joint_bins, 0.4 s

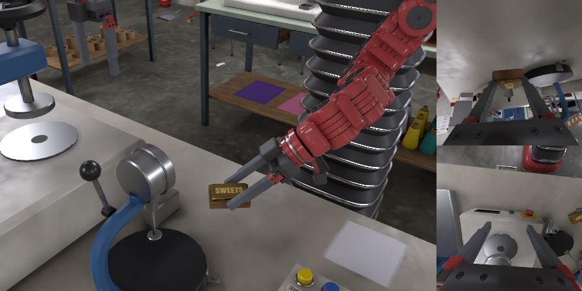R joints 73 32 -36 3 6 -35 -1, 622 -348 1050, 0 0 -100, 0 100 0, 80. L joints 15 3 -16 25 13 -29 -65, 617 -6 864, 47 -59 -66, 78 62 -1, 55. Torso joints 764. Camera 1128 316 1367, -69 -48 -55, -58 82 1

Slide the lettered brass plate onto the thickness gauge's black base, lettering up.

128 128 128 128 128 128 128 255 124 137 123 115 85 150 187 145 128
